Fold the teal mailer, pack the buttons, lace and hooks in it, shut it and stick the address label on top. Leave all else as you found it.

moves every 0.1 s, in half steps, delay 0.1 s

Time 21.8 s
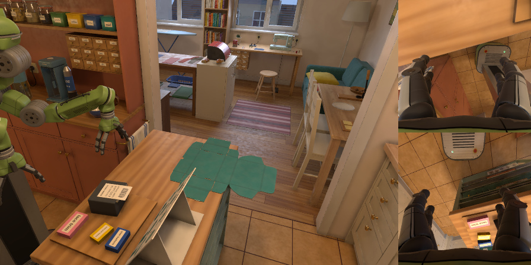C531 R343669421500600500556500583126t518426647i518574647m482574647r482426647e269627413 L402674505500600500444500417126t518574647i518426647m482426647r482574647e328630495

R498500499 L498498499
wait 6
B500502501
B502508506
R497498501 B505518513
B508529521
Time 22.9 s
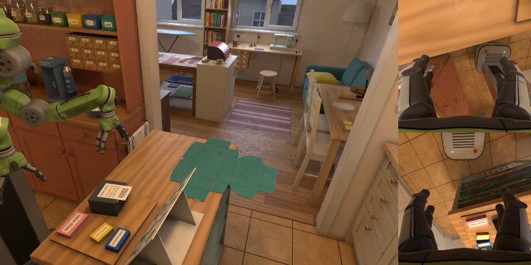C531 R344669423500600500555500583126t518426647i518574647m482574647r482426647e270627414 L403673507500600501445501417126t518574647i518426647m482426647r482574647e329630497

B509539528
B511547534
B512553538
B513556541
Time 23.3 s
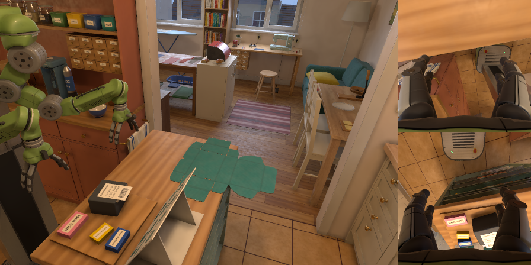C531 R361669442500600500548500588126t518426647i518574647m482574647r482426647e286627425 L412674531500600500452500412126t518574647i518426647m482426647r482574647e338630512

B512557542
B512555540
B512552538
B511547534
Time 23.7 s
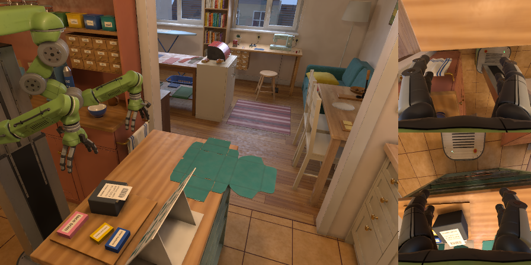C531 R379669467500600500538500593126t518426647i518574647m482574647r482426647e309627444 L421674561500600500462500408126t518574647i518426647m482426647r482574647e349630536

B509539529
B507530522
L494496494 B505520515
B502509507
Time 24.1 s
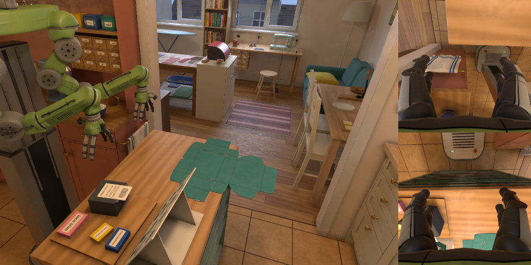C531 R393669491499600499529501596126t518426647i518574647m482574647r482426647e323627459 L425674588500600500471500404126t518574647i518426647m482426647r482574647e356630555

hold
B500500500
B501502501
B501504503
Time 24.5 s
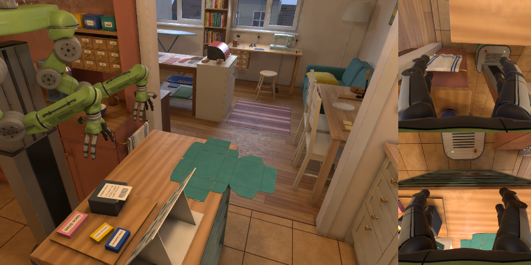C531 R392669491500600500528500596126t518426647i518574647m482574647r482426647e325627461 L424673589500600500472500404126t518574647i518426647m482426647r482574647e356630557

B501505503
B502506504
B502507504
B502507505
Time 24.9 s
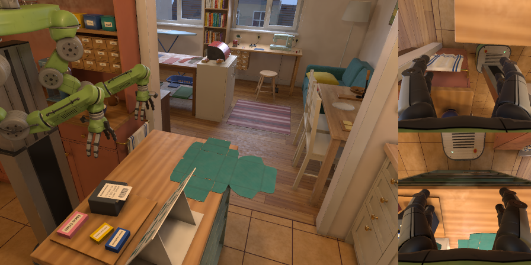C531 R395669495500600500527500596126t518426647i518574647m482574647r482426647e327627463 L425674593500600500473500404126t518574647i518426647m482426647r482574647e357630559

B502507505
B502508506
B502509507
B502509507
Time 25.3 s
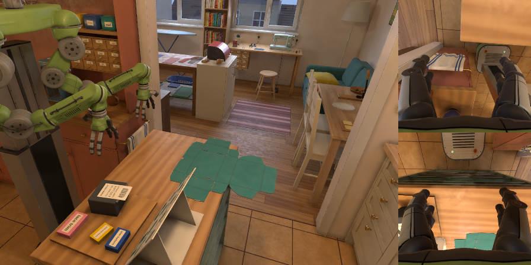C531 R396669498500600500526500597126t518426647i518574647m482574647r482426647e329627466 L425674597500600500474500403126t518574647i518426647m482426647r482574647e358630563

B503510507
B503510507
B503510508
B502510508
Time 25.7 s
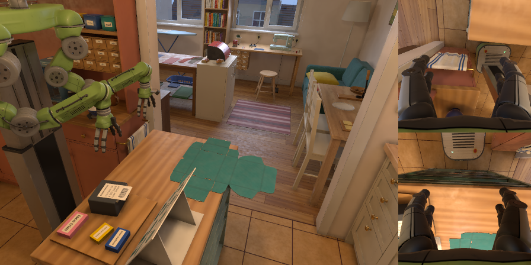C531 R399669504500600500524500597126t518426647i518574647m482574647r482426647e333627470 L425674604500600500476500403126t518574647i518426647m482426647r482574647e359630568

B502511508
B503510507
B503510507
B503510507
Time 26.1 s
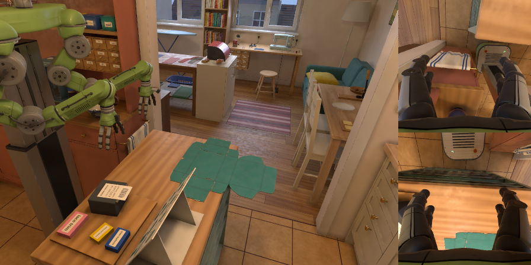C531 R401669510500600500521500598126t518426647i518574647m482574647r482426647e336627474 L426674610500600500479500402126t518574647i518426647m482426647r482574647e360630573

B502510507
B502509507
B502508507
B502508506
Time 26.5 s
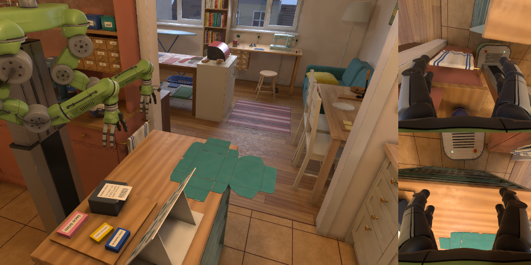C531 R404669516500600500519500598126t518426647i518574647m482574647r482426647e339627479 L426674616500600500481500402126t518574647i518426647m482426647r482574647e361630577

B502507505
B502506504
B502505504
B501505504
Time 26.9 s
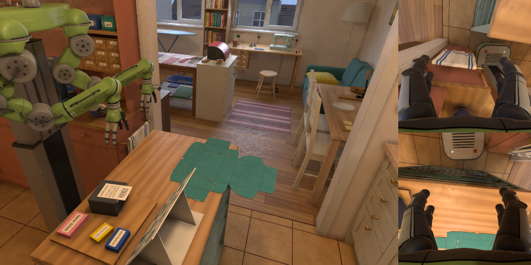C531 R405669519500600500518500598126t518426647i518574647m482574647r482426647e341627482 L426674620500600500482500402126t518574647i518426647m482426647r482574647e362630581

B501504503
B501503502
hold
hold
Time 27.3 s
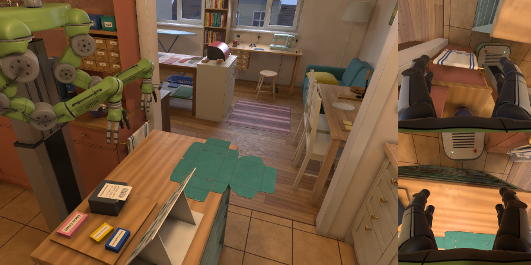C531 R406669522500600500517500599126t518426647i518574647m482574647r482426647e343627483 L426674622500600500483500401126t518574647i518426647m482426647r482574647e362630583

B500501500
B500501501
B500502502
B501503502
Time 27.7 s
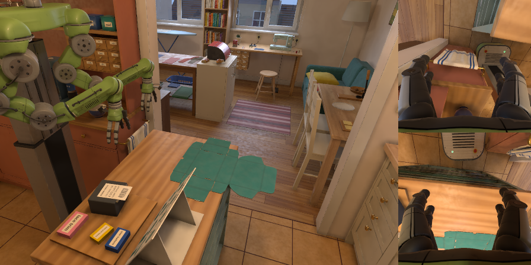C531 R406669522500600500517500599126t518426647i518574647m482574647r482426647e343627484 L426674623500600500483500401126t518574647i518426647m482426647r482574647e362630583

B501504503
B501505503
B501505503
B501505503
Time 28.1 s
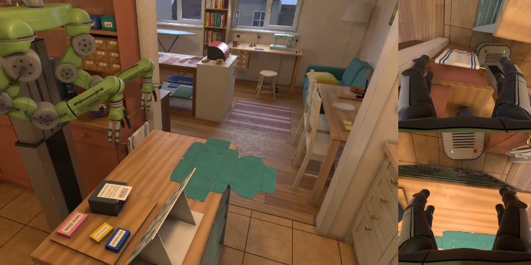C531 R407669524500600500516500599126t518426647i518574647m482574647r482426647e344627485 L426674625500600500484500401126t518574647i518426647m482426647r482574647e362630585

B501504504
B501504504
B502504503
B501504503
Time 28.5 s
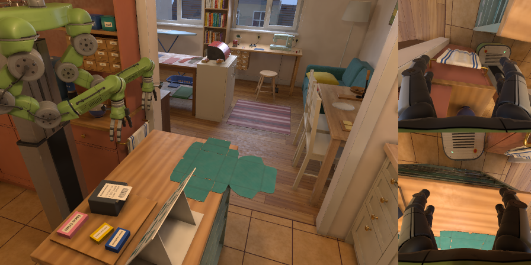C531 R408669527500600500515500599126t518426647i518574647m482574647r482426647e345627487 L425674628500600500485500401126t518574647i518426647m482426647r482574647e363630587

B501503502
B501502502
B499498499
B496493493
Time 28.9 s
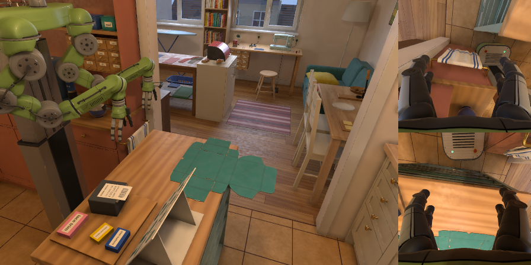C531 R408669528500600500514500599126t518426647i518574647m482574647r482426647e346627488 L425674630500600500486500401126t518574647i518426647m482426647r482574647e363630588

B494490491
hold
hold
hold
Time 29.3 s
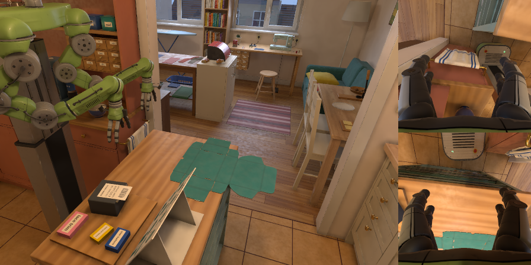C531 R406669524500600500516500599126t518426647i518574647m482574647r482426647e343627486 L424674625500600500484500401126t518574647i518426647m482426647r482574647e362630585

hold
hold
hold
hold
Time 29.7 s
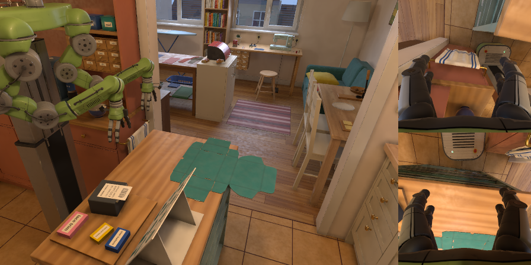C531 R407669525500600500516500599126t518426647i518574647m482574647r482426647e343627486 L425674626500600500484500401126t518574647i518426647m482426647r482574647e362630585

hold
hold
hold
hold
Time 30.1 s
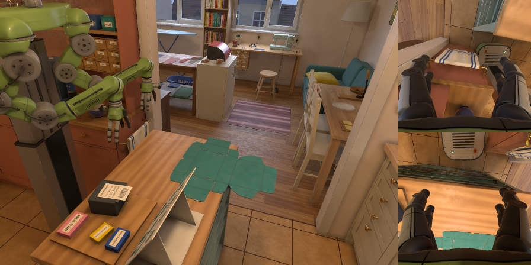C531 R406669524500600500516500599126t518426647i518574647m482574647r482426647e343627486 L425674625500600500484500401126t518574647i518426647m482426647r482574647e362630585

hold
hold
hold
hold
B500499499
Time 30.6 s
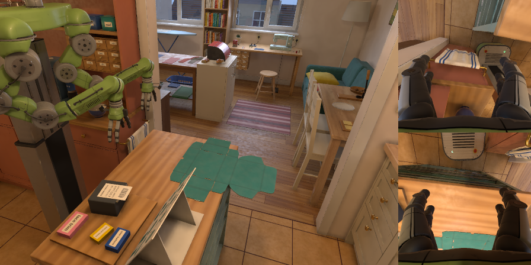C531 R406669524500600500516500599126t518426647i518574647m482574647r482426647e343627486 L425674625500600500484500401126t518574647i518426647m482426647r482574647e362630585

B499497498
B499495496
B499495496
B500501501
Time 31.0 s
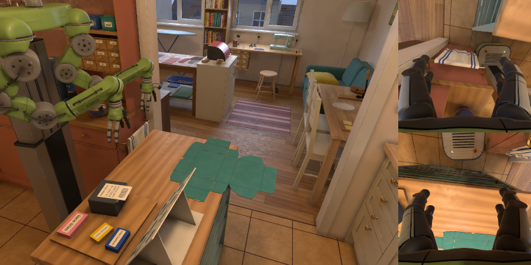C531 R406669523500600500516500599126t518426647i518574647m482574647r482426647e342627484 L425674624500600500483500401126t518574647i518426647m482426647r482574647e362630584

hold
hold
hold
hold
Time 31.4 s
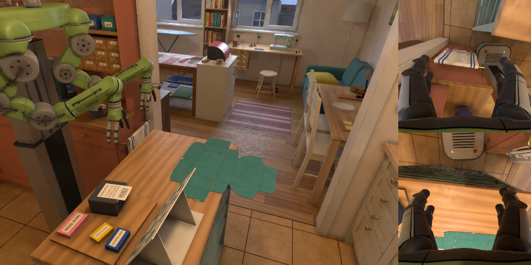C531 R406669523500600500516500599126t518426647i518574647m482574647r482426647e342627485 L425674624500600500484500401126t518574647i518426647m482426647r482574647e362630584

hold
hold
hold
hold
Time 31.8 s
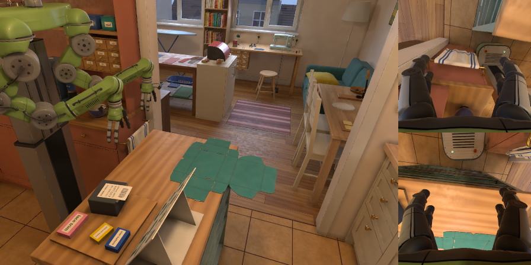C531 R406669523500600500516500599126t518426647i518574647m482574647r482426647e342627485 L425674624500600500484500401126t518574647i518426647m482426647r482574647e362630584

hold
hold
hold
hold
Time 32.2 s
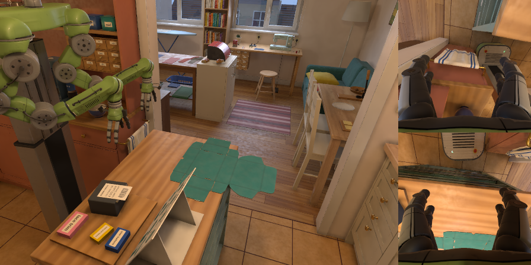C531 R406669523500600500516500599126t518426647i518574647m482574647r482426647e342627485 L425674624500600500484500401126t518574647i518426647m482426647r482574647e362630584

hold
hold
hold
hold
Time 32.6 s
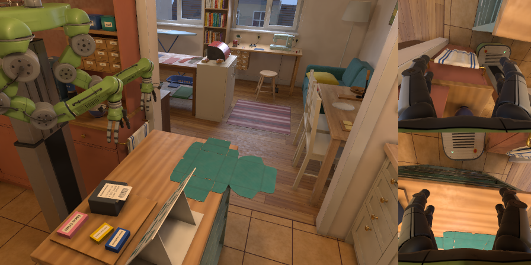C531 R406669523500600500516500599126t518426647i518574647m482574647r482426647e342627485 L425674624500600500484500401126t518574647i518426647m482426647r482574647e362630584

hold
R554490468493488483500t500502500i500499500m500499500r500501500 L514494488500510500500t500498500i500502500m500502500r500498500
R609480438485476466500t500507500i500493500m500493500r500507500 L532490477501520498500t500493500i500507500m500507500r500493500
R632472426481472461500t500512500i500488500m500488500r500512500 L540488471501524498500t500488500i500512500m500512500r500488500
R632468426478472462500t500511500i500489500m500489500r500511500 L540490471499524497500t500489500i500511500m500511500r500489500
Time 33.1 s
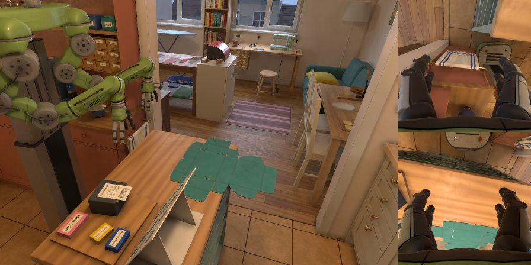C531 R417667517512599495508504600126t518429647i518572647m482572647r482428647e345628486 L428673622500600500476500403126t518571647i518429647m482429647r482571647e363629585

R632460426476474461500t500509499i500490499m500490499r500510499e536504507 L539488470499524497500t500491500i500511500m500511500r500489500
R627452426474474461500t500506500i500489500m500489500r500511500 L539488470499524497500t500494500i500511500m500511500r500489500
R623442427473476460500t500505500i500489500m500489500r500511500 L537488469501524498500t500495500i500511500m500511500r500489500
R621436428471476460500t500505500i500488500m500488500r500512500 L536488471501522498500t500495500i500511500m500511500r500489500
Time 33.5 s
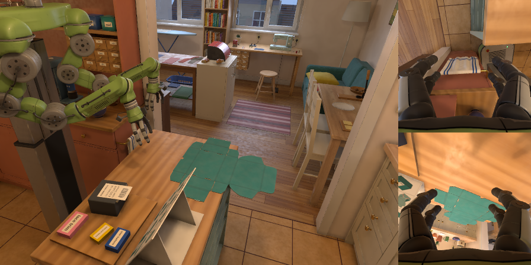C531 R447659501539591485491520598099t518442646i518557647m482557647r482443647e354629488 L437671616501600500459500409099t518558647i518443647m482443647r482557647e368628586

R618430430466476460500t500506500i500489497m500489497r500511497 L536488471499522497500t500494499i500511497m500511497r500489497
R616424431466478462500t500508500i500489493m500489493r500511493 L539488470499524497500t500492500i500511493m500511493r500489493
R611416432464480462500t500508500i500488487m500488487r500512487 L539488470499524497500t500492500i500512488m500512488r500488488
R604412434461482463500t500509498i500488487m500488487r500512487 L538488472501524498500t500491497i500512486m500512486r500488486
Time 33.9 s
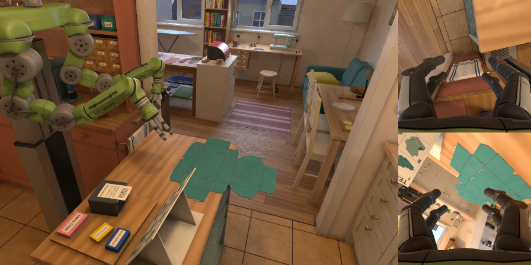C531 R474644486565572475483545588078t518449647i518542644m482542644r482458644e364630488 L446669609502600499444501417077t518551646i518457644m482457644r482543644e374627586

R590408432456486466500t500509493i500489490m500489490r500511490e524498497 L537488469501524498500t500491494i500511490m500511490r500489490e534502500
R574408431453490469500t500509490i500496495m500496495r500504495 L537488469499524497500t500491491i500504495m500504495r500496495
R559406430452496473500t500510487i500497498m500497498r500503498 L536486471499522497500t500490488i500503499m500503499r500497499
R548408433451500476500t500511490i500497500m500497500r500503500 L536486471499522497500t500489490i500503500m500503500r500497500
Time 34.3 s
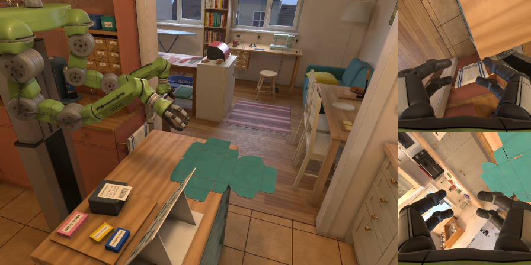C531 R494625471582545465489573567052t518461641i518529631m482529631r482471631e373628486 L455667603503600499430501429052t518539641i518471631m482471631r482529631e381627586

R540410437448502478500t500509494 L537488469499524497500t500491493
R535412442447502482500t500503502i500496499m500496499r500504499 L537488469501524498500t500496501i500504499m500504499r500496499
R531412449446504483500t500504502i500487495m500487495r500513495 L537488469501524498500t500497502i500513495m500513495r500487495
R529412454446504485500t500498499i500499500m500499500r500501500 L539488470499524497500t500503499i500501500m500501500r500499500
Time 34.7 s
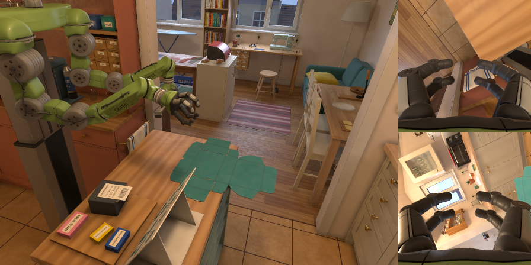C531 R505605457587517453501593536039t518472632i518526631m482526631r482474631e380626484 L463664597504600498419502442038t518528632i518473631m482473631r482527631e388624586

R526416464445504487500t500501497i500503501m500503501r500497501 L537488469499522496500t500498497i500498501m500498501r500502501
R522418469445506489500t500501498 L537486469499522496500
R518420476446506492500 L537488469501524498500
R517426480447506494500 L536488471501524498500
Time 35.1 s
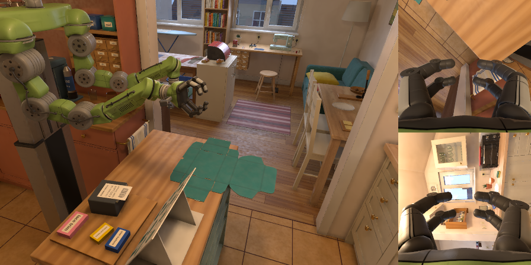C531 R511586449585489449510599496037t518472631i518525630m482525630r482475630e386624482 L472662590505600497410503457036t518527631i518475630m482475630r482525630e395622584

R512434481447510496500 L536488471499524497500i500499500m500499500r500501500
R508440481448516499500 L537486469499524497500
R501446484451520502500 L537486469499524496500
R495448484451524502500 L535488469499522496500
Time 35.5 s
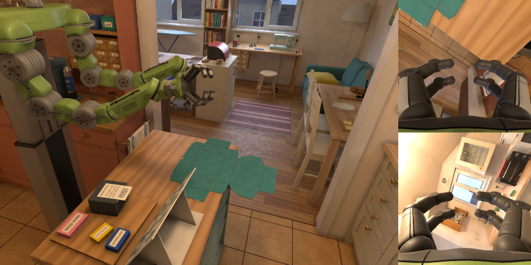C531 R515571445581467451510590457037t518474631i518526630m482526630r482474630e393622480 L481660584505600496403504474036t518526630i518474630m482474630r482526630e403619583

R490450484453526504500 L535488469501522498500
R490454486455528505500 L535486469501524498500
R487456494453528504500 L536486471499524496500
R484460504453526504500 L537488469499524496500
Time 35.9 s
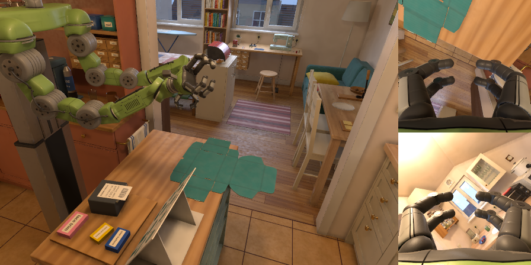C531 R514560442573452451496569428037t518474631i518526630m482526630r482474630e397620478 L489658577505600495400505492036t518526630i518474631m482474631r482526631e411616580

R483464514454524507500e508500496 L535488469499524496500e540490487
R481464519454526507500 L534486471501522496500
R482468524454526507500 L534486471501522498500
R483468526452526506500 L535486469499524497500
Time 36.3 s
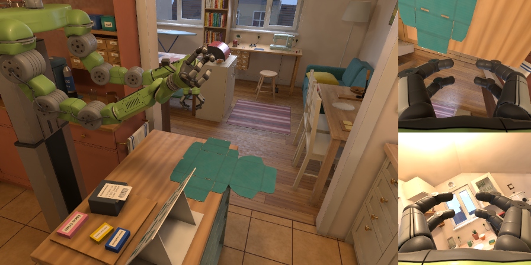C531 R511553444567441456480543412037t518474631i518526630m482526630r482474630e398621478 L497656572507600494401507507036t518526630i518474631m482474631r482526631e419613578

R485472527452528506500 L535488469499524496500
R485474529454528507500 L532488470499524496500
R486476531454528507500 L521490479499524496500
R488478532455528505500 L509494492499522496500
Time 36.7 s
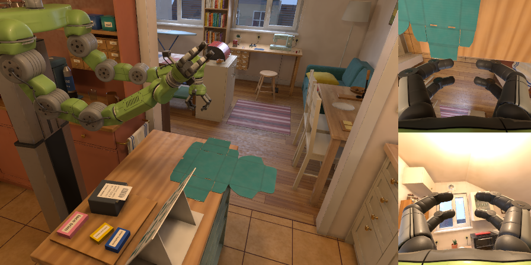C531 R508546451562429467457505410037t518474631i518526630m482526630r482474630e399622478 L506653564507599492404509527036t518526630i518474631m482474631r482526631e426607575

R487480534455528505500 L501498496501522496500
R489482536454528507500 L499496497501522496500
R495488536454528507500 L499496497499524496500
R500492535454528507500 L499498497499524496500
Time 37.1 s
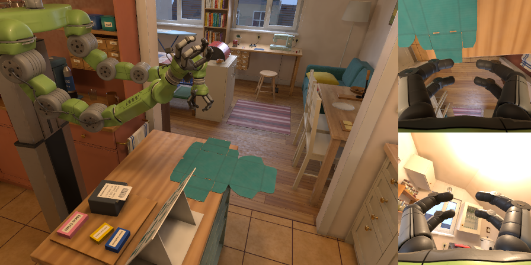C531 R507542458560423479440474425037t518474631i518526630m482526630r482474630e399624477 L508653563508599492410511543036t518526630i518474631m482474631r482526631e427606574

R503498537456528507500 L501498496500524494500
R506502533457528512500 L501498496502522494500
R528524519465524525500 L499498496501522496500
R549548505474522538500 L499496496501524496500
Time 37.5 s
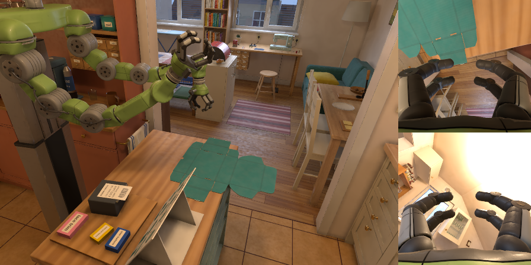C531 R508542467562422492429448452037t518474631i518526630m482526630r482474630e399624477 L509653562510599490420514558036t518526630i518474631m482474631r482526631e427607574

R556564496480520544500 L499496497501524496500
R554570494481518547500 L499498497501522496500
R545570495482514545500 L501498498499520496500
R534566498483512541500 L501498498499518496500
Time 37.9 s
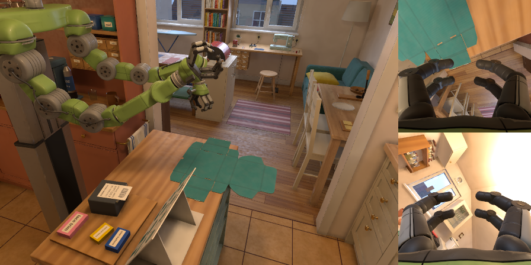C531 R521555467582443493443422474037t518474631i518526630m482526630r482474630e399624477 L509652561511599489432515571036t518526630i518474631m482474631r482526631e427608574

R529570501481508540500 L499496497501518496500
R525576499480508544500 L499498496501520496500
R521586498477508547500 L499498496502522494500
R515592498476506549500 L499496497502524494500
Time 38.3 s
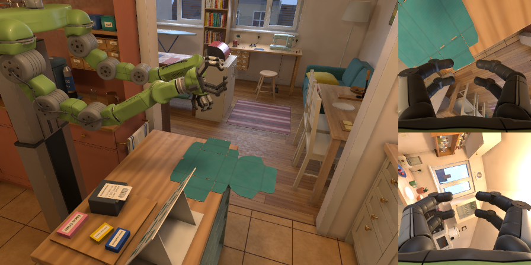C531 R529572466595469492469406490037t518474631i518526630m482526630r482474630e398622477 L510652561512599488443517581036t518526630i518474631m482474631r482526631e427608574

R509592499476502549500 L499496497502524494500
R500590500474500549500 L501496498502524494500
R491590501474498549500 L501498496501522496500
R485590502474496549500 L501498496501522496500
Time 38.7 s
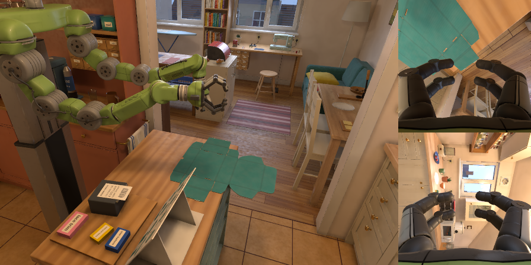C531 R531593466600503492504400509037t518474631i518526630m482526630r482474630e397621477 L511652560514598487459518590036t518526630i518474631m482474631r482526631e427609574

R478588504473492548500 L499496496502522494500
R469586505474488549500 L499496497502524494500
R462582509477484547500 L499496497502524494500
R455578516479480546500 L501496496502522494500
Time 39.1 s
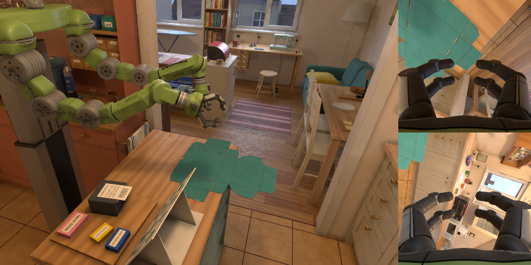C531 R528611467594532493533409527037t518474631i518526630m482526630r482474630e397619477 L512652559514598486474518595036t518526630i518474631m482474631r482526631e428609574

R450574518479478546500 L501498496502522494500
R446568519480474544500 L501496498504522495500
R442562518479470542500 L499498497504522495500
R440556513479468542500 L499498496502522492500
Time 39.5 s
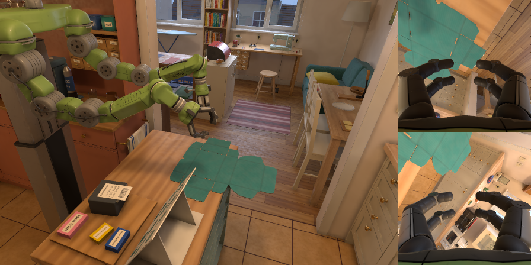C531 R517631471577564500556434550037t518474631i518526630m482526630r482474630e396618477 L513651559516598485493516598036t518526630i518474631m482474631r482526631e428609574

R438552512479468540500 L499498496502524492500
R435544507480466538500 L501496498502524494500
R434538505481464536500 L501496498502522494500
R435532501481462536500 L501496498504522495500
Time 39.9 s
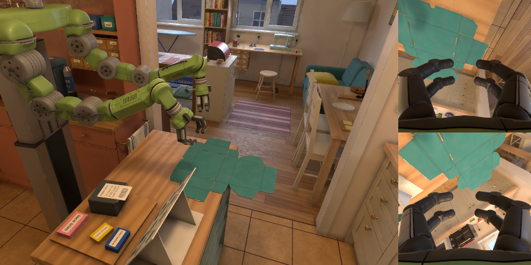C531 R503643473555583504556460572037t518474631i518526630m482526630r482474630e395616478 L514651558518597484512515598036t518526630i518474631m482474631r482526631e428610574

R448522499485468529500 L499498497504518495500
R473510498491482514500 L499496497
hold
hold
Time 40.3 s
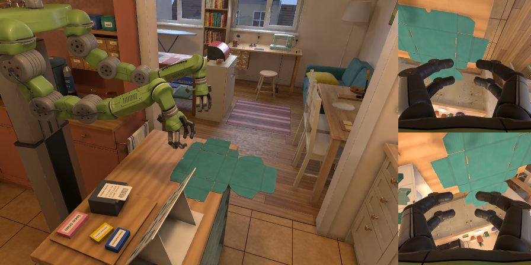C531 R492649473538593504544478587037t518474631i518526630m482526630r482474630e395614478 L515651558519597483524512596036t518526630i518474631m482474631r482526631e428610574

hold
hold
hold
R494496498 L492496498
hold
